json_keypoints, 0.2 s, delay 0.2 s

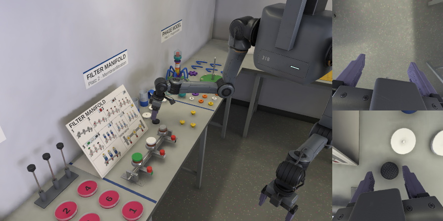R 381 -533 57, 13 -15 -98, -77 -64 0, 63. L 437 275 61, 0 0 -100, 0 -100 0, 94. Base. Camera 1116 437 904, -54 -63 -56, -76 65 0
{"right": {"points": [365.7, -514.7, 174.1, 412.8, -507.0, 56.5, 349.1, -559.5, 56.5]}, "left": {"points": [437.4, 274.6, 181.3, 437.4, 217.6, 61.3, 437.5, 331.6, 61.2]}, "base": [0.0, 0.0, 0.000]}

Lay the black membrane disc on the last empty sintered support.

{"right": {"points": [363.8, -516.8, 170.0, 410.8, -509.4, 52.4, 347.1, -561.8, 52.5]}, "left": {"points": [437.7, 274.7, 181.3, 437.7, 217.7, 61.4, 437.7, 331.7, 61.3]}, "base": [0.1, 0.0, 0.000]}
